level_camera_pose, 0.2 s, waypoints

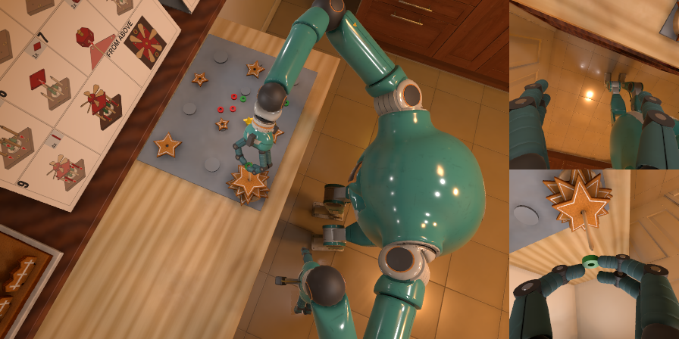R -5 840 276, -25 82 -52, 76 -16 -62, 15, tips 0 -21 130, 12 13 131, -12 11 130. L 140 829 -37, -1 100 -1, 10 1 100, 126, tips 0 75 145, 12 -74 147, -12 -74 147. Base. Camera 1058, 2 95 31, 100 -2 0
R499710319475582448576484438015t500500500i500500500m500500500 L535707241499600499510501600126t500500500i500500500m500500500 B500500500

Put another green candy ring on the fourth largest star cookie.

R498710317475581448576484438013t500502499i500498499
